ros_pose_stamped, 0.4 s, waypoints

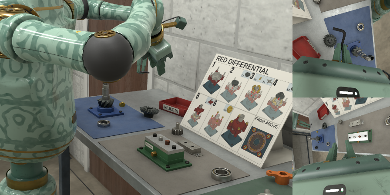R 391 -29 291, 15 63 -76, 59 -68 -44, 26. L 328 400 186, -8 -31 -95, -99 -4 10, 6. Base. Camera 390 -1222 540, -2 96 -27, 100 3 3
right_pose: {position: {x: 0.3911, y: -0.0290, z: 0.2914}, orientation: {x: -0.899, y: -0.272, z: -0.175, w: 0.296}}
right_gripper: {position: 0.0263}
left_pose: {position: {x: 0.3282, y: 0.4003, z: 0.1858}, orientation: {x: 0.717, y: -0.677, z: 0.080, w: 0.144}}
left_gripper: {position: 0.0060}
base: {forward: 0.0000, left: 0.0000, turn_left: 0.000}

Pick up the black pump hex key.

right_pose: {position: {x: 0.3910, y: -0.0289, z: 0.2914}, orientation: {x: -0.899, y: -0.271, z: -0.176, w: 0.297}}
left_pose: {position: {x: 0.3533, y: 0.2533, z: 0.1939}, orientation: {x: 0.655, y: -0.704, z: 0.145, w: 0.231}}
left_gripper: {position: 0.0000}
base: {forward: 0.0003, left: 0.0000, turn_left: 0.000}
